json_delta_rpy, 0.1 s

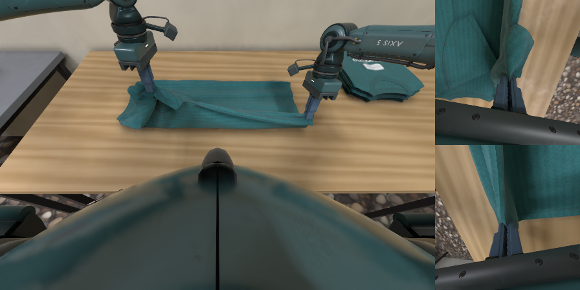R 472 -294 879, -30 0 -95, 95 0 -30, 4. L 489 189 973, -10 1 -99, -99 10 10, 3. Base. Head 0 57. Camera 99 0 1277, 54 0 -84, 0 -100 0

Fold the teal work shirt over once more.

{"right": {"position": {"x": 1.3, "y": 0.1, "z": -1.1}, "rotation": {"roll": 0.0, "pitch": 0.9, "yaw": 0.0}, "grip": 0.00}, "left": {"position": {"x": 4.1, "y": -0.1, "z": -3.1}, "rotation": {"roll": 0.0, "pitch": 0.5, "yaw": -0.9}, "grip": 0.00}}
